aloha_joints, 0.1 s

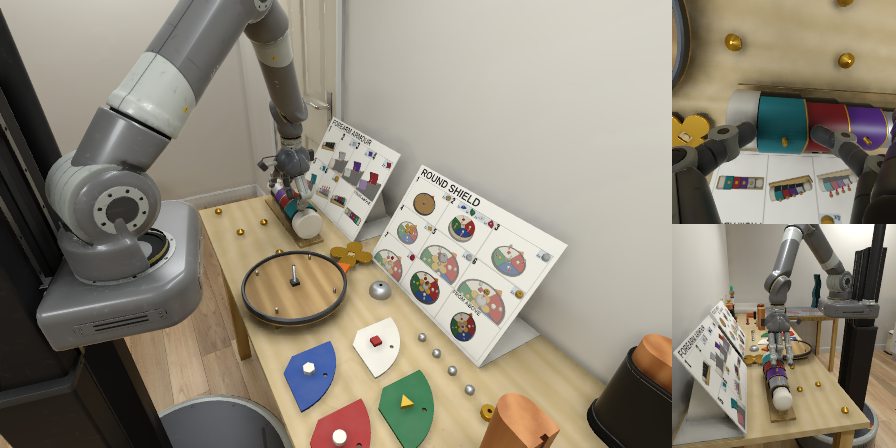R joints -30 41 25 104 -37 45 -44, 413 424 121, 1 3 -100, -20 98 3, 60, tips 0 -43 167, 30 119 161, 0 41 171, -30 119 162. Torso joints 780. Base. Camera 240 -549 657, 25 81 -53, 96 -30 0
[-0.527, 0.718, 0.437, 1.813, -0.645, 0.784, -0.769, 0.39, 0.000, -0.043, 0.167, 0.030, 0.119, 0.161, 0.000, 0.041, 0.171, -0.030, 0.119, 0.162, 0.780, 0.000, 0.000, 0.000]

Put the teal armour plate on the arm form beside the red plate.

[-0.521, 0.707, 0.445, 1.813, -0.640, 0.796, -0.779, 0.41, 0.000, -0.045, 0.167, 0.030, 0.120, 0.160, 0.000, 0.042, 0.171, -0.030, 0.120, 0.161, 0.780, 0.000, 0.000, 0.000]
